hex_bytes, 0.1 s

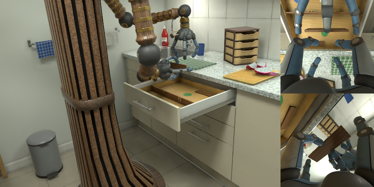R 221 427 1582, 85 0 53, 0 -100 0, 40, tips 0 -31 162, 116 0 177, 0 29 162, -115 0 177. L 274 363 1615, 0 100 0, -98 0 22, 80, tips 0 49 179, 50 0 179, 0 -50 179, -50 0 179. Base. Camera 1413, -3 35 93, 100 8 0

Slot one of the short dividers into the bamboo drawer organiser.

7FF7F8806800800800DE880080080080080080080080080080080080083A82F81B800800800974800800800800800800800800800800800800800800800
